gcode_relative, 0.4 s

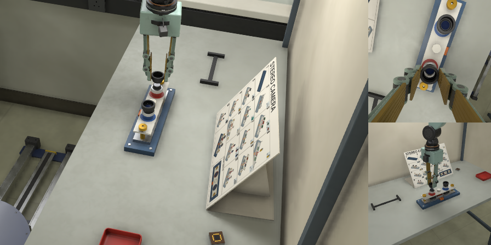R 642 372 957, -1 1 -100, -98 -18 1, 41. Base. Camera 889 -829 1851, -9 74 -67, 98 19 8

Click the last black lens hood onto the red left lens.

G91 G1 X1.2 Y-1.6 Z-3.0 A0.0 B0.0 C0.0 S31.1
